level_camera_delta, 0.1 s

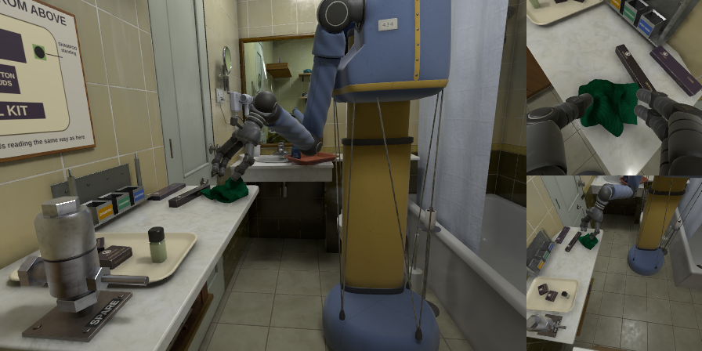R -121 176 905, -49 80 -34, -64 -6 77, 72, tips 0 -48 176, 15 46 178, -15 46 178. Base. Camera 254, -1 21 98, 100 4 0

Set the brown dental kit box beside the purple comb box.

R491501497502495502490t500508500i500492500m500492500 B500500500
